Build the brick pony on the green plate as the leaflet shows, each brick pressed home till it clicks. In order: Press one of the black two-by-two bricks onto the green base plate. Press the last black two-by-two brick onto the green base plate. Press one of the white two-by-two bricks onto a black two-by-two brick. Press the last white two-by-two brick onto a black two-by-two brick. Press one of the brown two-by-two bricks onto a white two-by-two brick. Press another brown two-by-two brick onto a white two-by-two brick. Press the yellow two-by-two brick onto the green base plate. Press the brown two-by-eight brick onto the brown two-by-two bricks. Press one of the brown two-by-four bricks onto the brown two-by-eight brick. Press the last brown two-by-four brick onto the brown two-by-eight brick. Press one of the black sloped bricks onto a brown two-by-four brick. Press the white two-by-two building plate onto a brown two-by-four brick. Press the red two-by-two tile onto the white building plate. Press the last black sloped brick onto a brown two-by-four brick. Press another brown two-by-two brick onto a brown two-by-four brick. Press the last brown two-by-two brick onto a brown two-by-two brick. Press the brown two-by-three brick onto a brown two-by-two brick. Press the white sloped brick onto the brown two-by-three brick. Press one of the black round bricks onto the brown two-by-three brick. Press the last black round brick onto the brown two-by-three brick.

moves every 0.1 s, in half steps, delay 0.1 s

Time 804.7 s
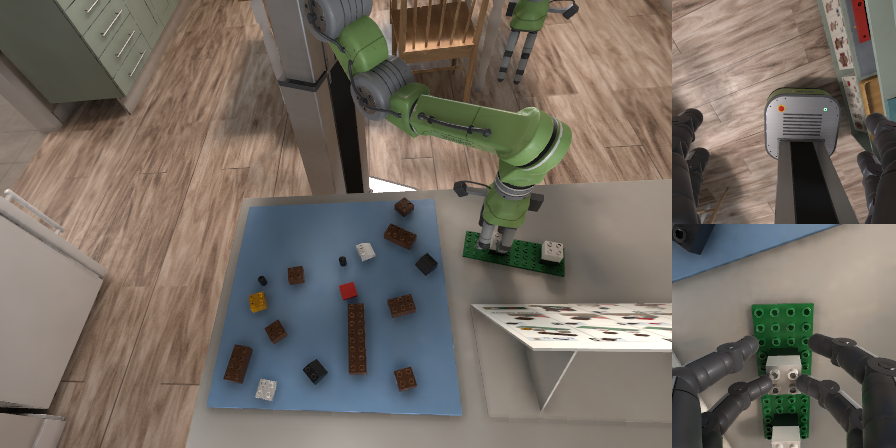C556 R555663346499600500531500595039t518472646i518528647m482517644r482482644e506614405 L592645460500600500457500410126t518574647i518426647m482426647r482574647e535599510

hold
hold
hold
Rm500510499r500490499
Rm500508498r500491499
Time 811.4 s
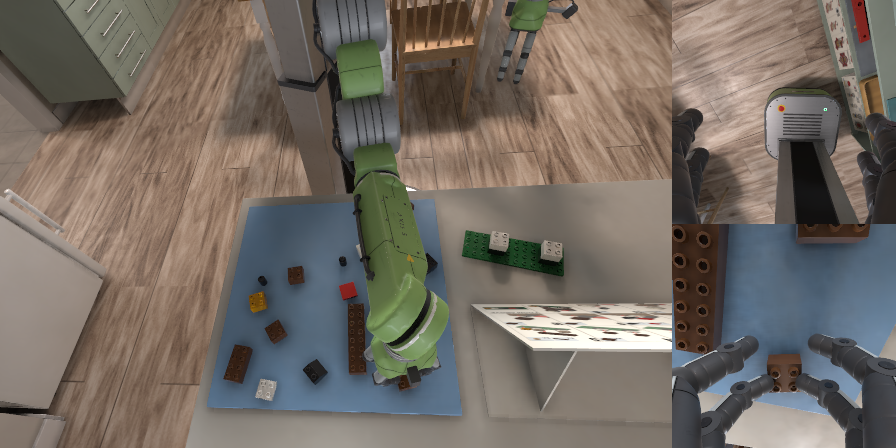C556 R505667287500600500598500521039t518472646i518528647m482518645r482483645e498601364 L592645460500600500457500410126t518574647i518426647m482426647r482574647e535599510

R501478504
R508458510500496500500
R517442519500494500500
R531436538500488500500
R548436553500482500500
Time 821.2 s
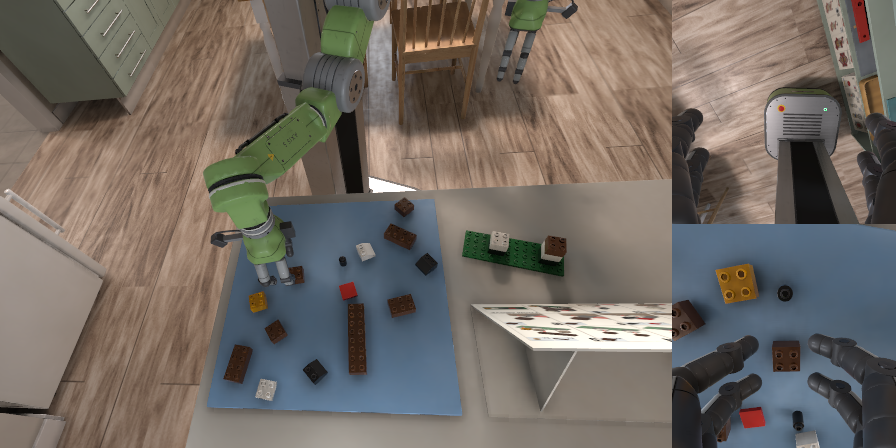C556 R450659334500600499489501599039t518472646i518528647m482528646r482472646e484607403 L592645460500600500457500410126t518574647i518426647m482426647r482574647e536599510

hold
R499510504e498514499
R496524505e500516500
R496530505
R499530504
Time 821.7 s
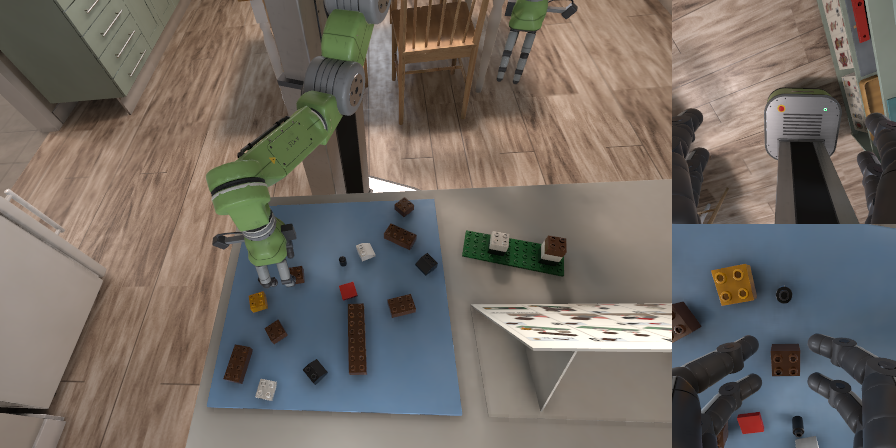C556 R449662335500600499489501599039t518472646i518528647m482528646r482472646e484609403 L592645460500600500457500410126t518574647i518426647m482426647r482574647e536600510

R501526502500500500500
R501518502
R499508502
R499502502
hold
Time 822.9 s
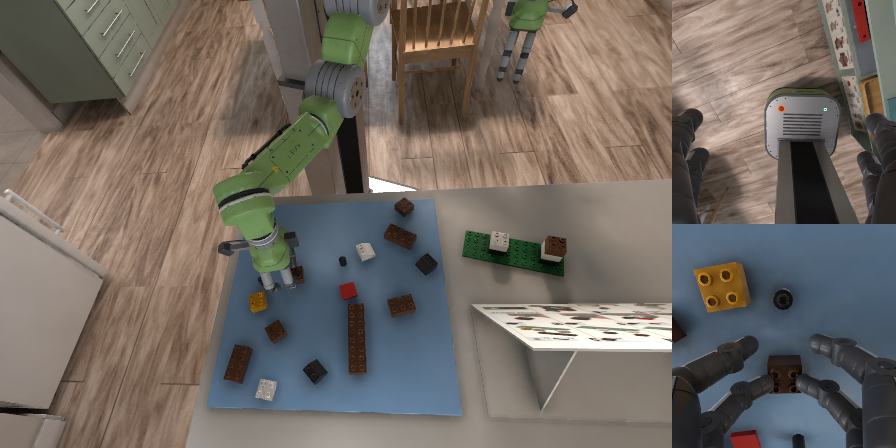C556 R449667335500600500489500599039t518472646i518528647m482518645r482483645e484611404 L592645460500600500457500410126t518574647i518426647m482426647r482574647e536600509

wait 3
R499490502
R501476502
R507456498500502500500
R518440495
R539430486501504498500
R560432477501506498500
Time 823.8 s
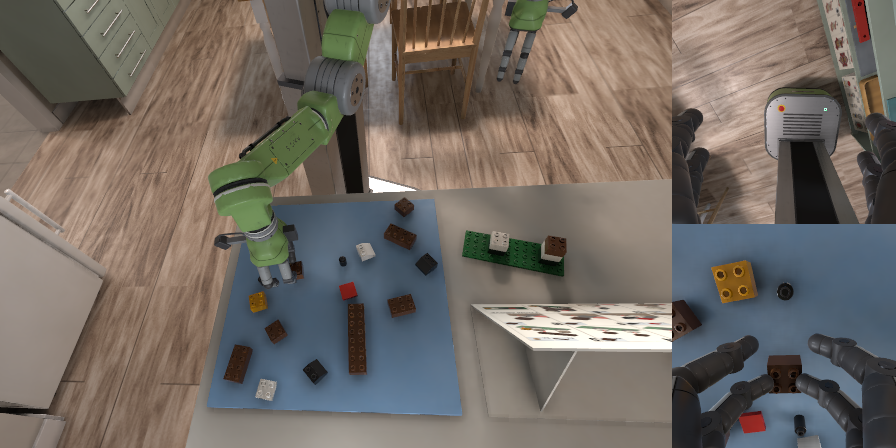C556 R452657334500600499490501600039t518472646i518528647m482518645r482483645e485607403 L592645460500600500457500410126t518574647i518426647m482426647r482574647e536600509

R580450472502510501500
R597470471502512501500
R606486475501512498500
R609494480499512498500
R609498487501512498500
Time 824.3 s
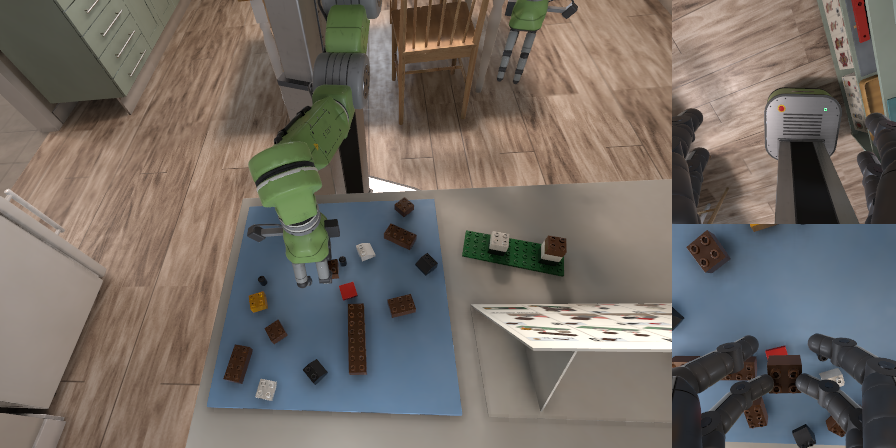C556 R476648326499600500500500600039t518472646i518528647m482518645r482483645e490605400 L592645460500600500457500410126t518574647i518426647m482426647r482574647e536600509

R609500495501512498500
R607500503499512498500
R608500509499512498500
R608500513501512498500
R609500520501512498500
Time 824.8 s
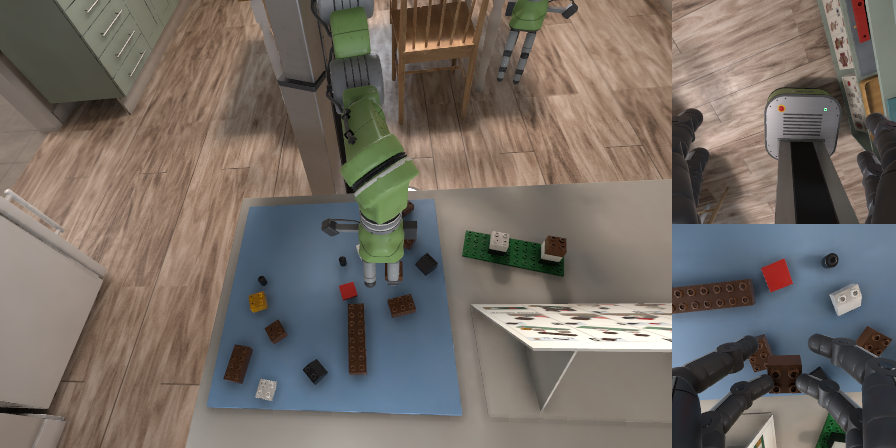C556 R506648326499600500511500599039t518472646i518528647m482518645r482483645e496607399 L592645460500600500457500410126t518574647i518426647m482426647r482574647e536600509

R607502527501512498500
R603502534499512498500
R601502540499512498500
R599502546501510498500
R592504550501510498500e523502508
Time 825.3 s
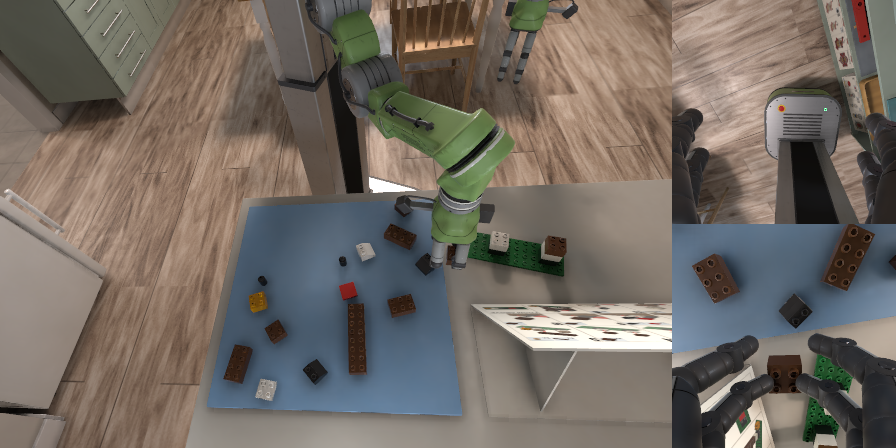C556 R534649334499600500522500597039t518472646i518528647m482518645r482483645e503609401 L592645460500600500457500410126t518574647i518426647m482426647r482574647e536600509

R585504552501510498500e520502512
R568506548501510498500e515504512
R551506539501508498500
R532508527
R519506515501502498500
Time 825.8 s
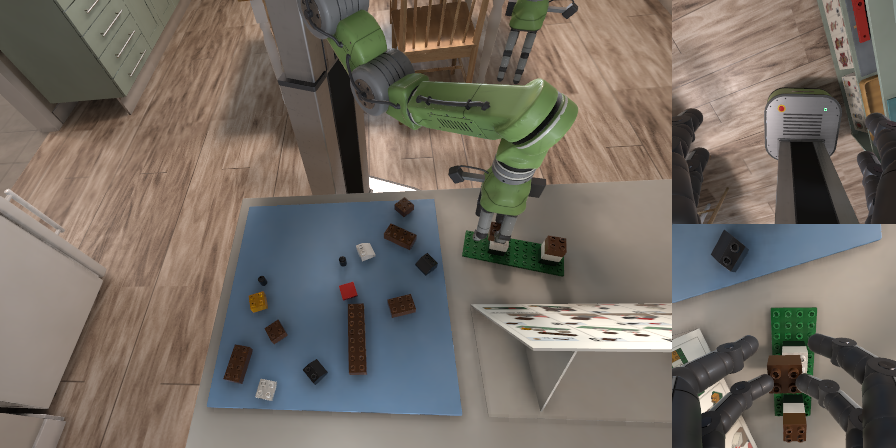C556 R553651346499600500530500595039t518472646i518528647m482518645r482483645e507610403 L592645460500600500457500410126t518574647i518426647m482426647r482574647e536600510

R506504508
hold
hold
hold
hold
R498508499
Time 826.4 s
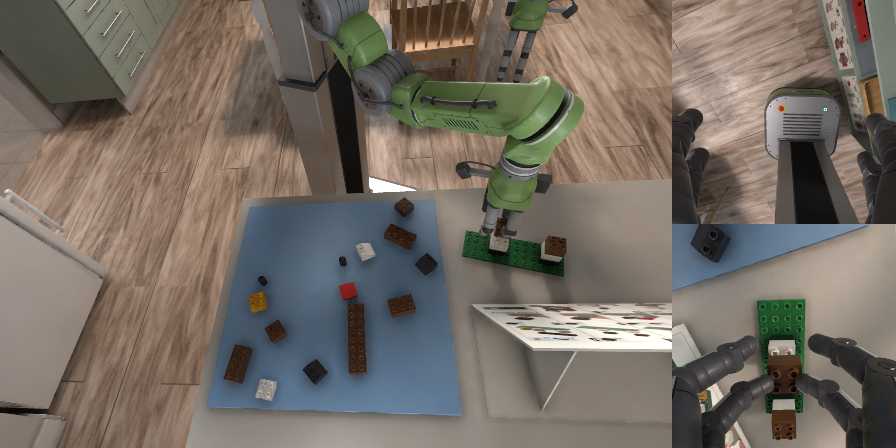C556 R555652347500600500531500595039t518472646i518528647m482518645r482483645e507611404 L592645460500600500457500410126t518574647i518426647m482426647r482574647e536600510

R499518498
R501518498
R499514498
R498508499
R498504501
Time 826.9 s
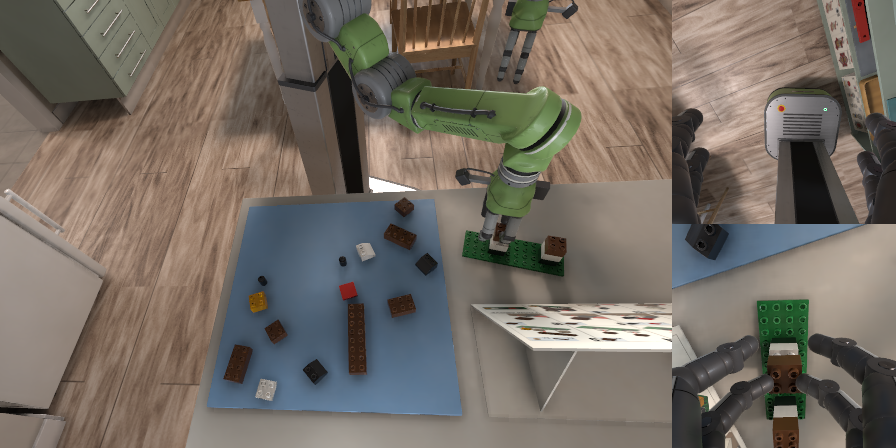C556 R555656346500600500531500595039t518472646i518528647m482518645r482483645e507613403 L592645460500600500457500410126t518574647i518426647m482426647r482574647e536600510

R499500502
hold
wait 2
R499500502
R498502501
R498504501
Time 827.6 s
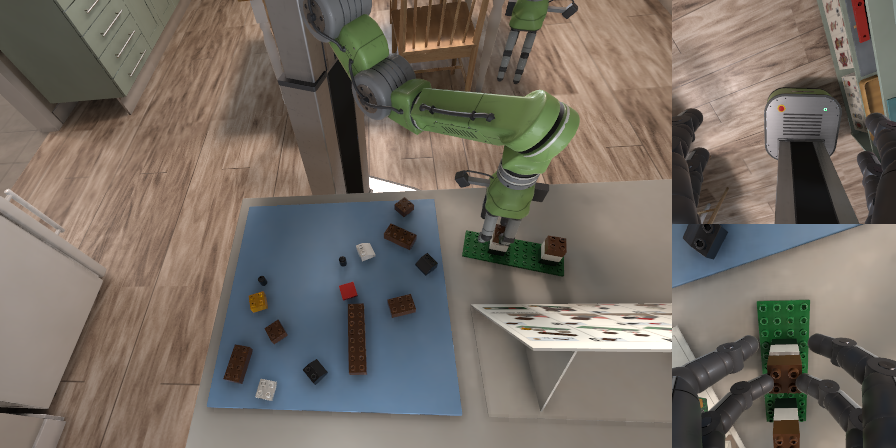C556 R555657346500600500531500595039t518472646i518528647m482518645r482483645e507613404 L592645460500600500457500410126t518574647i518426647m482426647r482574647e536600510

R499506502
R499512502
R499516502
R497524503501500504500
R498530501
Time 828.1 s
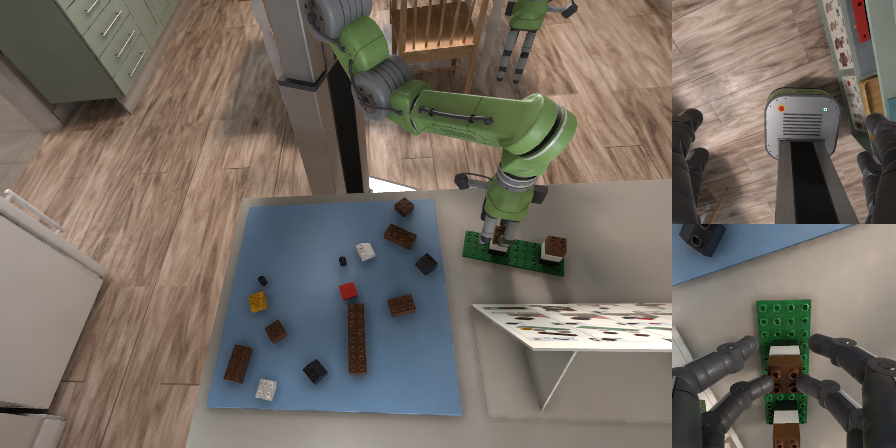C556 R555658346500600500531500595039t518472646i518528647m482518644r482483645e507614403 L592645461500600500457500410126t518574647i518426647m482426647r482574647e536600509

R498528501503498505500
R497524503
R497510503503500503500
R498498501502500499500
R498496501
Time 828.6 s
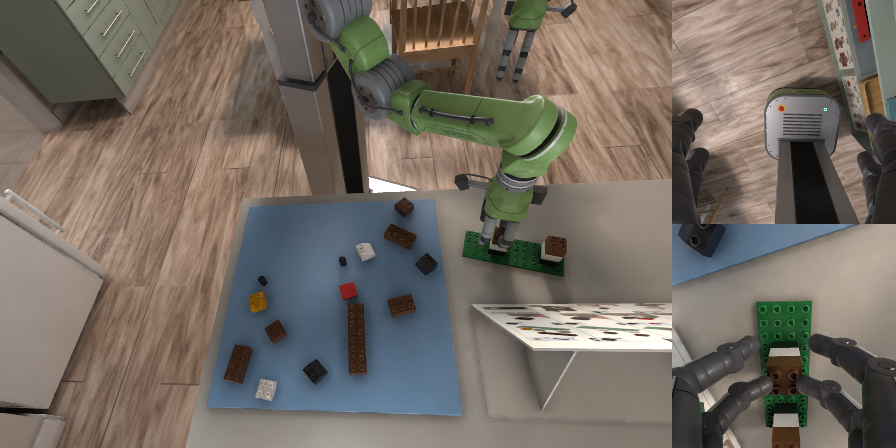C556 R555659346500600500531500595039t518472646i518528647m482518644r482482644e507614404 L592645461500600500457500410126t518574647i518426647m482426647r482574647e536600509

R497496503
hold
hold
hold
hold
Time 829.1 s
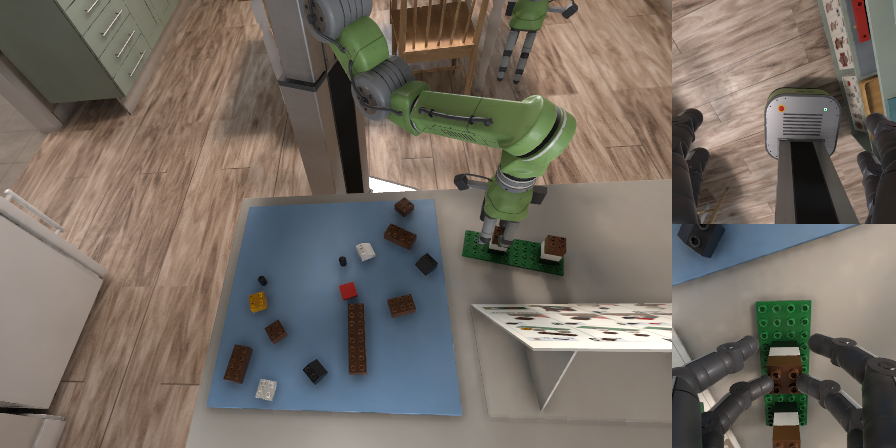C556 R555658347500600500530500595039t518472646i518528647m482518644r482483644e507614404 L592645460500600500457500410126t518574647i518426647m482426647r482574647e536600510

hold
R498498499
R498498499
hold
hold
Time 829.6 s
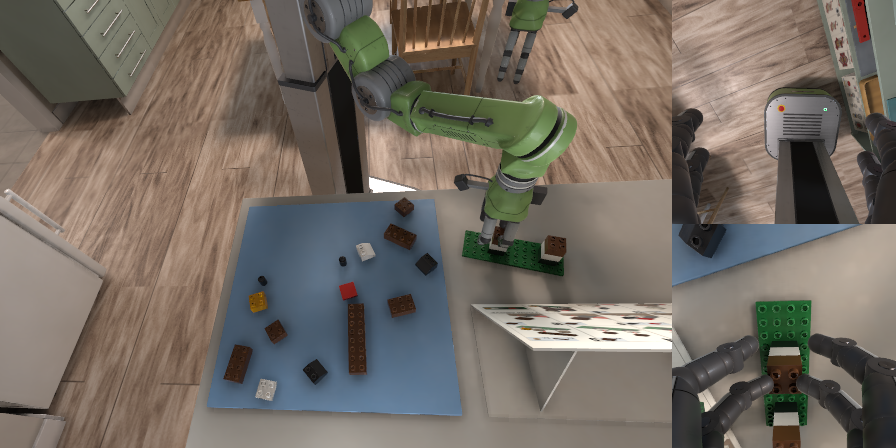C556 R555658346500600500530500595039t518472646i518528647m482518644r482483644e507614404 L592645460500600500457500410126t518574647i518426647m482426647r482574647e536600510

Rm500505500r500495500
Rm500510499r500491499
Rm500509498r500492498
Rm500512501r500488501
Rm500506502r500493502
Rm500502503r500496503
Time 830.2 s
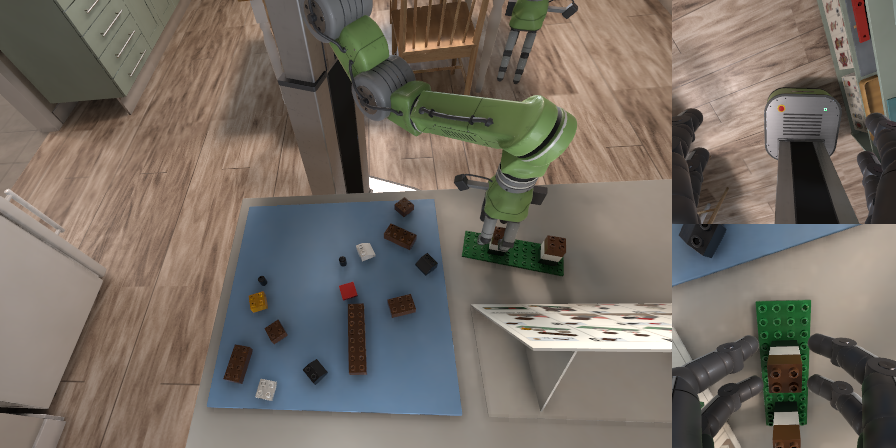C556 R555658346500600500530500595039t518472646i518528647m482531644r482470644e507614404 L592645460500600500457500410126t518574647i518426647m482426647r482574647e536600510

Rr500500502
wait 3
R495492503m500498500r500502500
R488484505
R470480510500496500500
R450482515500494500500
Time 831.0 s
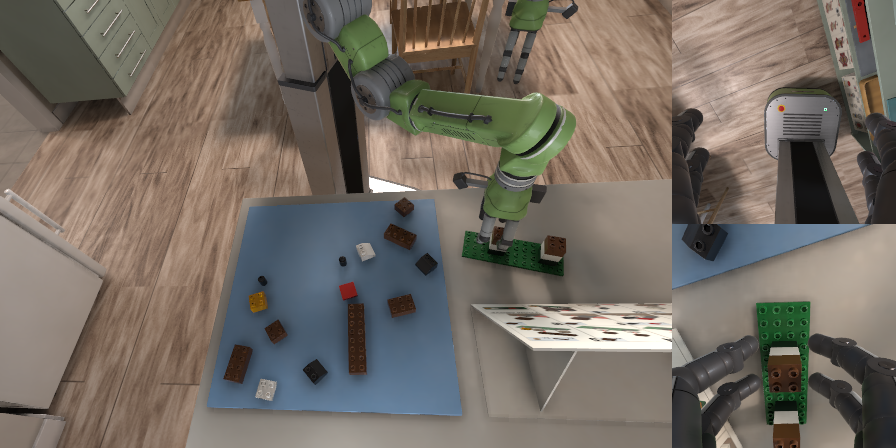C556 R553656347500600500530500595039t518472646i518528647m482528646r482472646e505613405 L592645460500600500457500410126t518574647i518426647m482426647r482574647e536600510

R437486512500492500500
R434490498500490500500
R445496474499488502500
R460504456499488502500
R477508448500490500500
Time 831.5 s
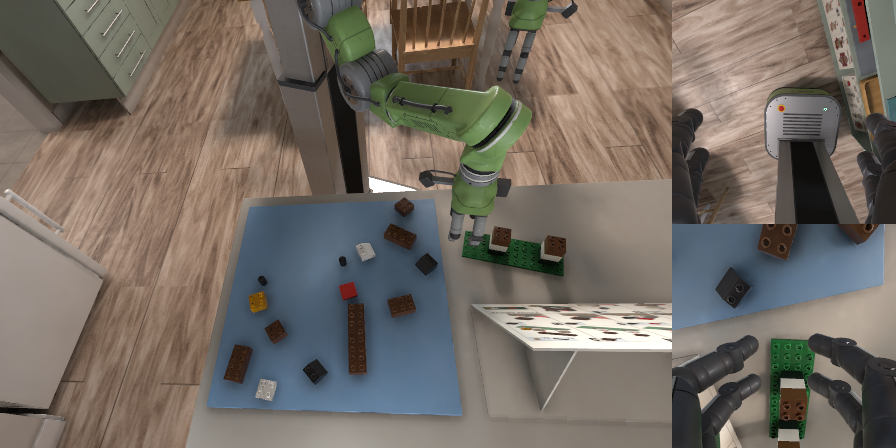C556 R538654345500600500521500598039t518472646i518528647m482528646r482472646e500612407 L592645460500600500457500410126t518574647i518426647m482426647r482574647e536600509

R489510451500492500500
R493510467
R496508484
R497504495
hold
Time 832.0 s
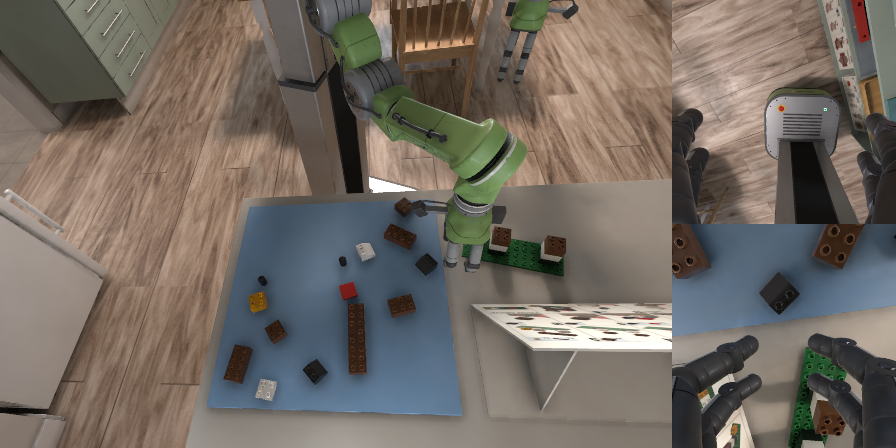C556 R536657335500600501517499599039t518472646i518528647m482528646r482472646e502612402 L592645460500600500457500410126t518574647i518426647m482426647r482574647e536600510

hold
hold
B499500500
B492497500
B479491501
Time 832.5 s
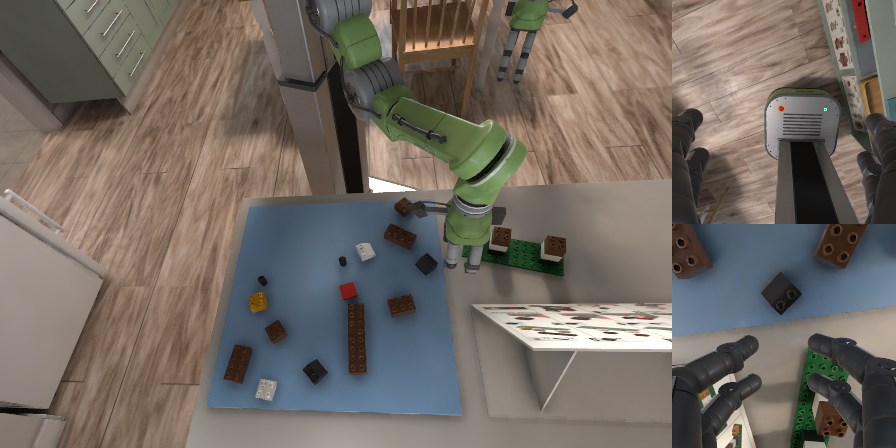C556 R536657335500600500517500599039t518472646i518528647m482528646r482472646e501612402 L592645460500600500457500410126t518574647i518426647m482426647r482574647e534600510

B465485501
B455480501
B449478501
B449478502
B453480502
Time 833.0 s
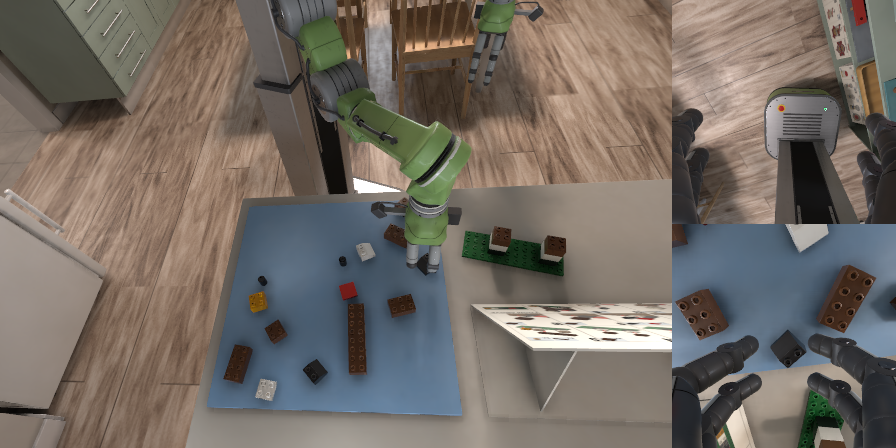C556 R512656337500600500516500599039t518472646i518528647m482528646r482472646e475612404 L568645462500600500457500410126t518574647i518426647m482426647r482574647e508600511

B464484501
B476490500
hold
hold
hold
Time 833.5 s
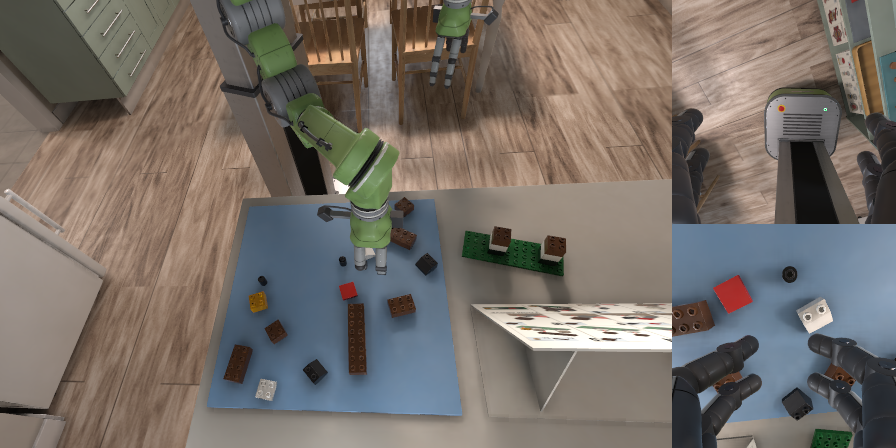C556 R497657337501600500516500599039t518472646i518528647m482528646r482472646e464612404 L553645462500600500457500410126t518574647i518426647m482426647r482574647e497600511

hold
hold
hold
hold
hold
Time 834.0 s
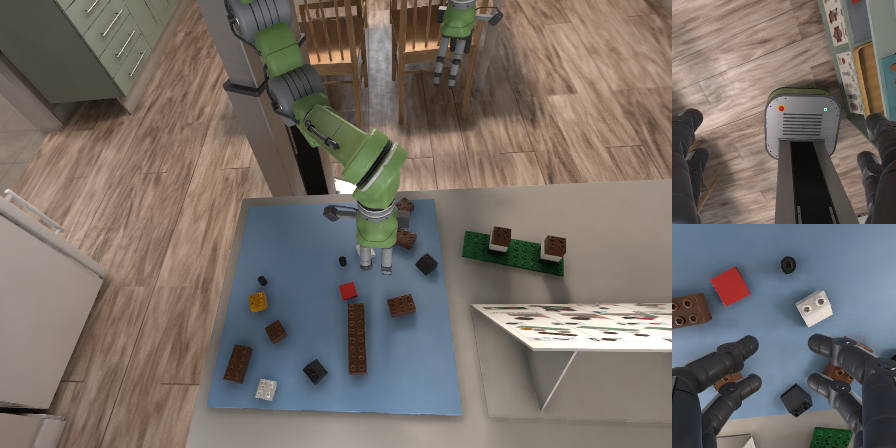C556 R498657337500600500516500599039t518472646i518528647m482528646r482472646e464612404 L554645463500600500457500410126t518574647i518426647m482426647r482574647e497600512

hold
R501498502
R494494500
R482488497500498500500
R462484494500494500500 L495498503
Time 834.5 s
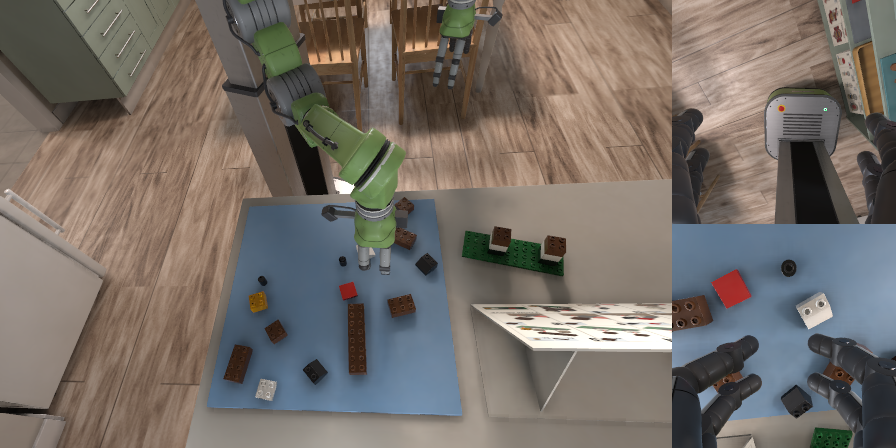C556 R498656337500600500516500599039t518472646i518528647m482528646r482472646e464612404 L554645462500600500457500410126t518574647i518426647m482426647r482574647e497600511

R443486488500490500500
R424488483500486500500
R408490479500482500500
R401494477499480502500
R399496476499480502500
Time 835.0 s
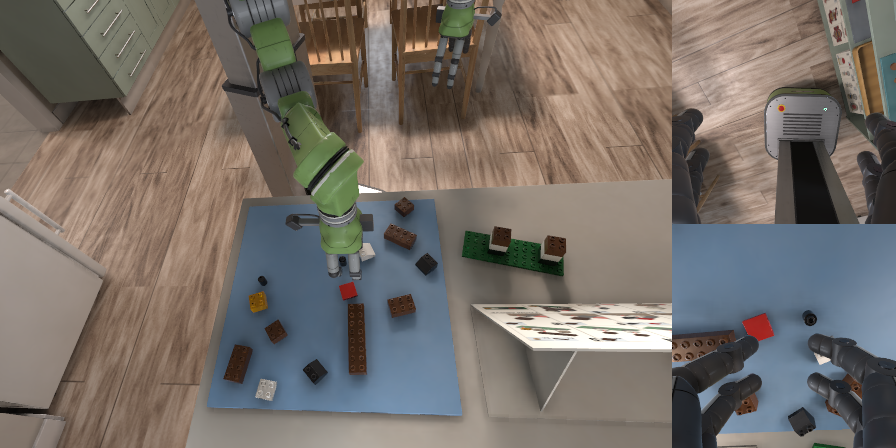C556 R479653332501600500504500600039t518472646i518528647m482528646r482472646e459609404 L554645462500600500457500410126t518574647i518426647m482426647r482574647e497600511

R397498476499482502500
R399500476499482502500
R399502476499482502500
R399504476499482502500
R403508477499484502500
